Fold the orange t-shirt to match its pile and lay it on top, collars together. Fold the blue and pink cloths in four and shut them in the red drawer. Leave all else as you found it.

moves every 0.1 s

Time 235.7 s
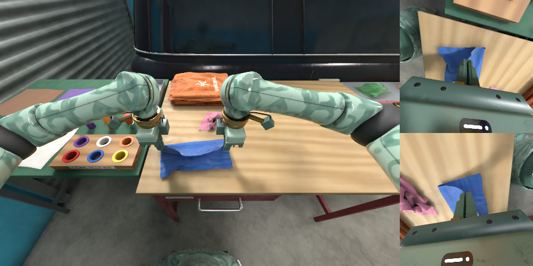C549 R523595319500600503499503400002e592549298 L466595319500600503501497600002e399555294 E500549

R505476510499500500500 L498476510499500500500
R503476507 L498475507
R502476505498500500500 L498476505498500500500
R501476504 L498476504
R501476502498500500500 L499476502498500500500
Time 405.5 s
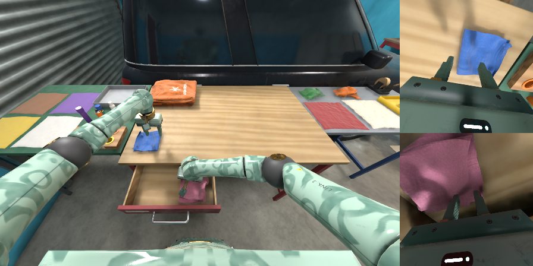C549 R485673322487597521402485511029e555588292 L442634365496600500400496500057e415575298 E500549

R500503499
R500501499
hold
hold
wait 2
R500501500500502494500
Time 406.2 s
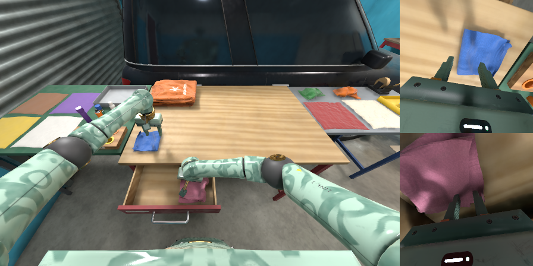C549 R485674322488597521402486511029e555589292 L442634365496600500400496500057e415575298 E500549

R500502500499503489500
R500501499499502491500
hold
R501499500500500499500
hold
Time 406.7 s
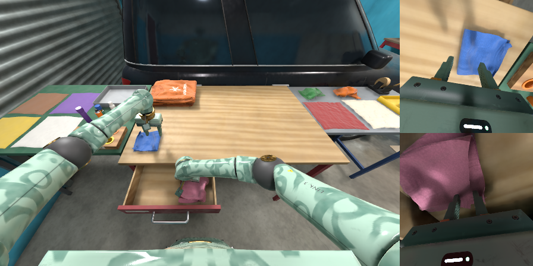C549 R485674322499598520401496514029e548589291 L441634365496600500400496500057e415575298 E500549

hold
hold
hold
R501500499500500500496
R501500499500500500492
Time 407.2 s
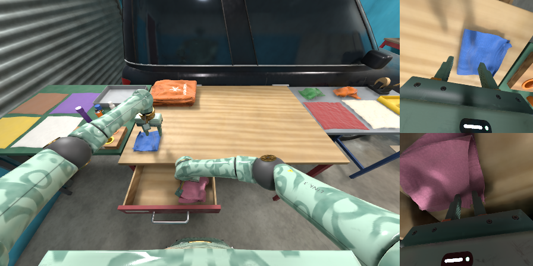C549 R485674322499598520401496514021e548589291 L442634365496600500400496500057e415575298 E500549

R502500499
R502499500500500500496
R502499500e501497503
R502499500500500500496
hold
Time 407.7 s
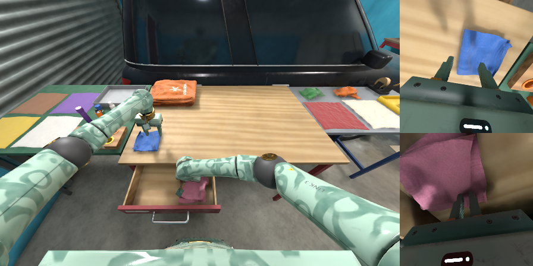C549 R486674321499598520401496514013e549588292 L442634365496600500400496500057e415575298 E500549

R502499500
R501499499500500500486
hold
R500499500
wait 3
R500499499
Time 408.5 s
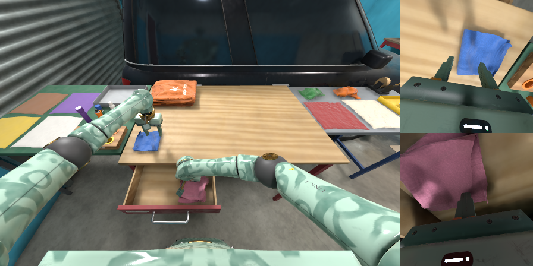C549 R486674322499598520401496514000e550588292 L442634365496600500400496500057e415575298 E500549

R500496499
R500492499
R500489498
R499489498
R499493499
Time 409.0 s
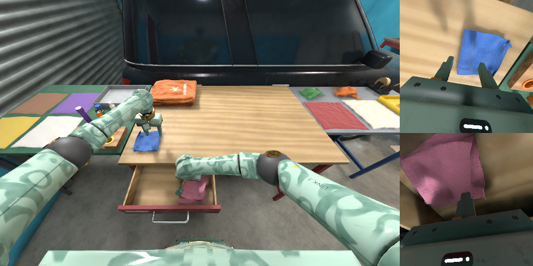C549 R486669321498598520401496514000e551586293 L442634365496600500400496500057e415575298 E500549

R499497499
hold
hold
R499500501500498495510
R499500502500497490520
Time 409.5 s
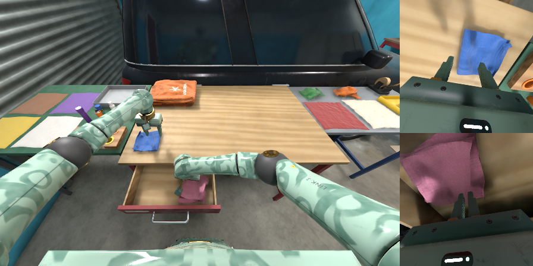C549 R485669321503598519401500512020e549586293 L441634365496600500400496500057e415575298 E500549

R498500502499496488500
R498500502499496488510
R498500501499496488500
R498501501500496489500
R499505501500497493500
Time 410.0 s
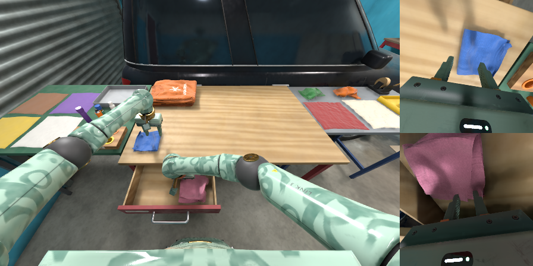C549 R485670322520596519402520506030e535585290 L442634365496600500400496500057e415575298 E500549

R500508500500499497500
R501508499
R501506500500500500503
R502503500
R504501499
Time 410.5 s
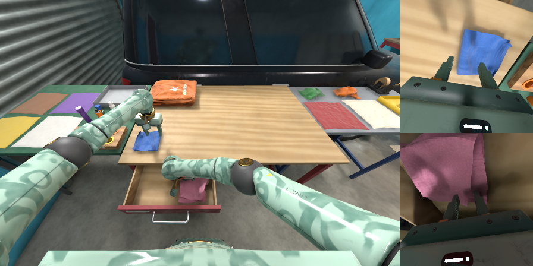C549 R485673322523596518403522504033e532586288 L442634365496600500400496500057e415575298 E500549

R506500500
R507499500
R507499500
R505500499
R504500500
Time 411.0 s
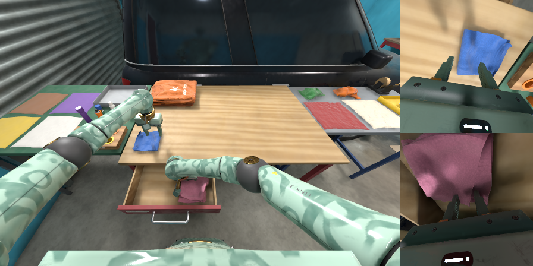C549 R488673322523596518403522505033e536587289 L442634365496600500400496500057e415575298 E500549

hold
hold
hold
R500499499500500504500
R500499499500499507495
R502499500e513497506
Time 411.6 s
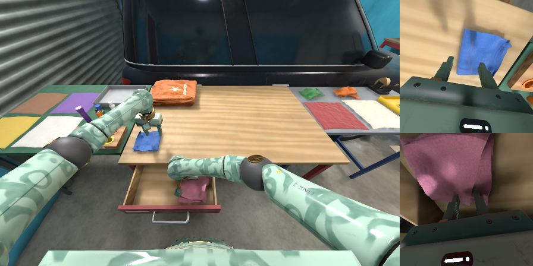C549 R489673322518597519402517504028e540587290 L442634365496600500400496500057e415575298 E500549

R502500500500499502496
R502500499
R502500499500500500496
R503500500
R503500500
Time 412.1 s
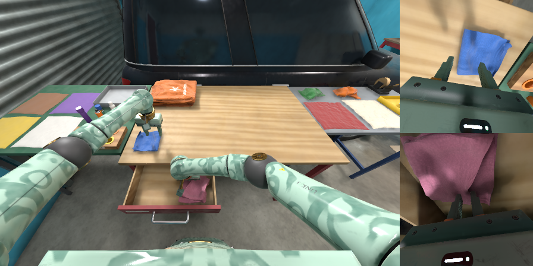C549 R490673322516597519401516503020e542586292 L442635365496600500400496500057e415575298 E500549

hold
hold
hold
R500500498500500500497
R500500496500500500493
R501500496
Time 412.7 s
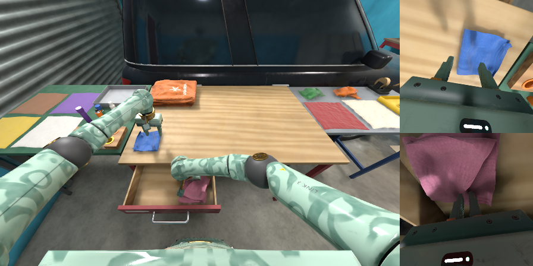C549 R490674322516597519401516503013e543586292 L442635365496600500400496500057e415575298 E500549

R501500496500500500487
R499500497
R497500498
hold
R499500499
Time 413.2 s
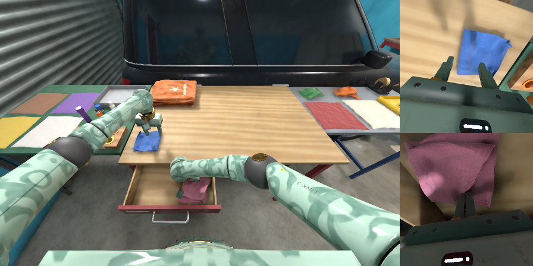C549 R490674320516597519401516503001e542587291 L442635365496600500400496500057e415575298 E500549

hold
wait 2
R499496500
R498493500500500501500
R496492500500499504500
R493492499500499507500
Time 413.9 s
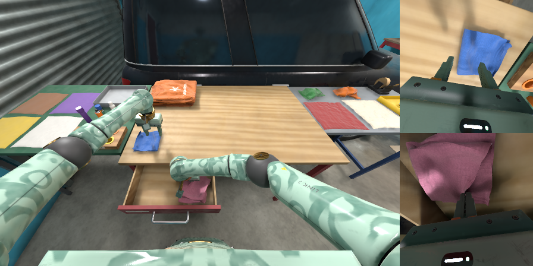C549 R489672320514597519401513503001e544586292 L442635365496600500400496500057e415575298 E500549

R490492499500498510500
R489494500500498511500
R488498500500499507500
R488500500
R492500499
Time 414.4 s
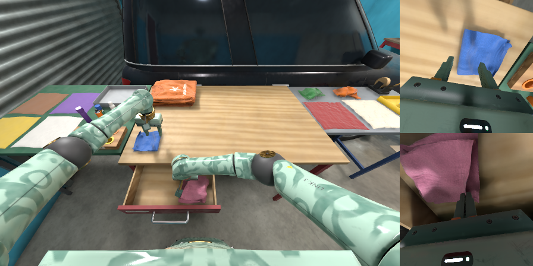C549 R483670320501598519400501501001e546586293 L441635365496600500400496500057e415575298 E500549

hold
hold
hold
hold
hold
hold
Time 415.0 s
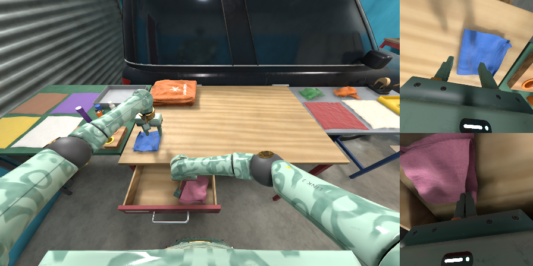C549 R482670320501598519400501501001e546586293 L442635365496600500400496500057e415575298 E500549

hold
hold
hold
hold
hold
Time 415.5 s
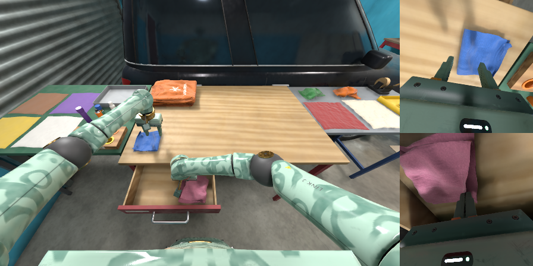C549 R482670320501598519400501501001e546586293 L442635365496600500400496500057e415575298 E500549

hold
hold
hold
hold
hold
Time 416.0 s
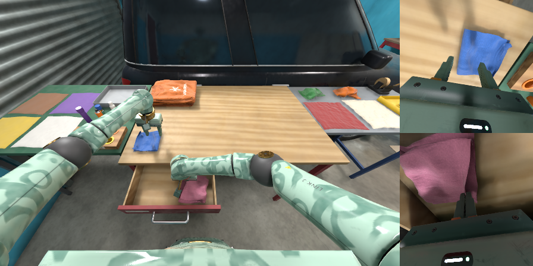C549 R482670320501598519400501501001e546586293 L442635365496600500400496500057e415575298 E500549

hold
hold
hold
hold
hold
hold
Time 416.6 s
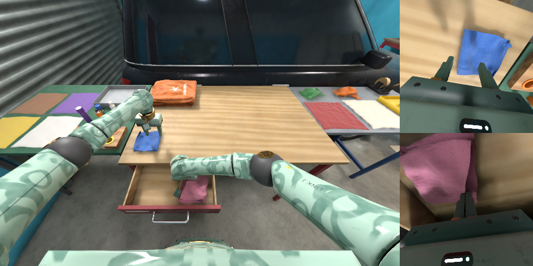C549 R482670320501598519400501501001e546586293 L442635365496600500400496500057e415575298 E500549

hold
hold
hold
hold
hold
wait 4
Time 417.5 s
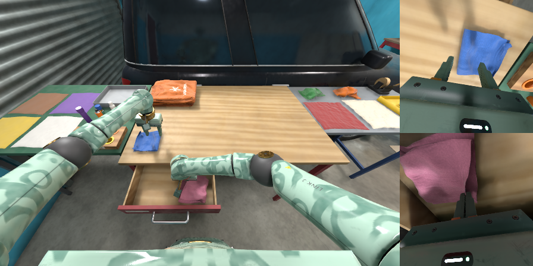C549 R482670320501598519400501501001e546586293 L442635365496600500400496500057e415575298 E500549

hold
hold
hold
hold
hold
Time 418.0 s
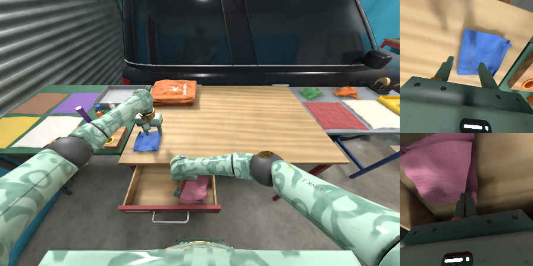C549 R482670320501598519400501501001e546586293 L442635365496600500400496500057e415575298 E500549

hold
hold
hold
hold
R496500500
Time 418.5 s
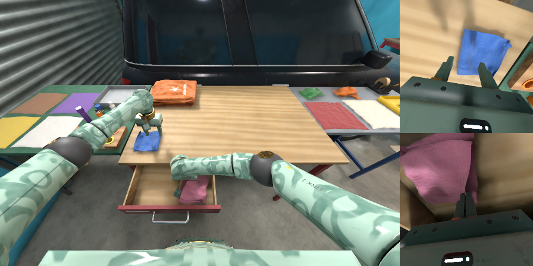C549 R482670320501598519400501501001e546586293 L442635365496600500400496500057e415575298 E500549

R492501501
R490502501
R491503501
R491503500
R491503501
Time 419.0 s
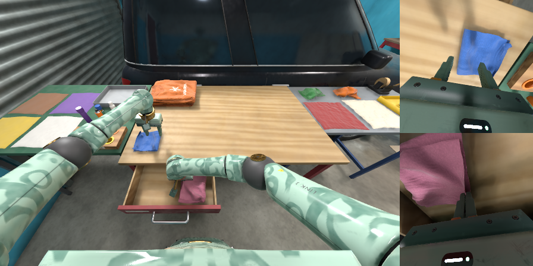C549 R477671321501598519400501501001e540587291 L442635365496600500400496500057e415575298 E500549

R494502500
R498501500
hold
hold
hold
R500501500
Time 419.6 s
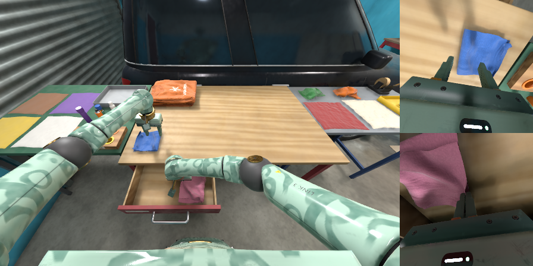C549 R476672321501598519400501501001e538587290 L442635365496600500400496500057e415575298 E500549

R499503500500500501513
hold
R500499499500500500512
R500495499
R501489498500500500504
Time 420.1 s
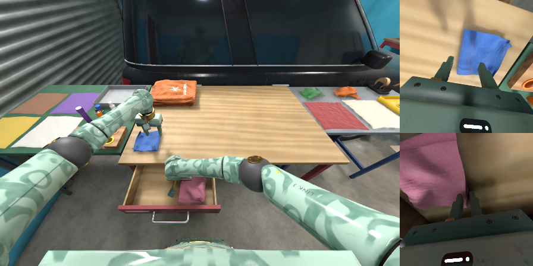C549 R476672321500598519400500501016e538587290 L442635365496600500400496500057e415575298 E500549

R503479494e512490512
R506471491500500500503
R512471489499500500500
R517474488497500499503
R520476488496500499500
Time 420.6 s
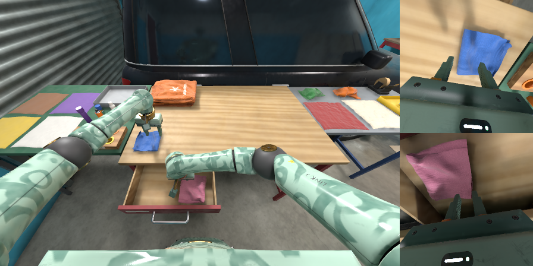C549 R480659317500598518400500501026e548582296 L442635365496600500400496500057e415575298 E500549

R521477488496500500500
R524477488495500500500
R528476490494500500504
R530476491493500499500
R529477492494500499500
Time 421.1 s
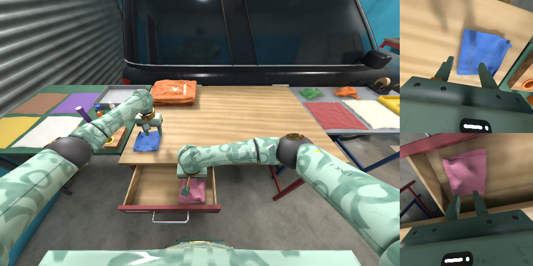C549 R493647311500600509400500500030e564575301 L442635365496600500400496500057e415575298 E500549

R518485495496500499500
hold
R501499499
hold
hold
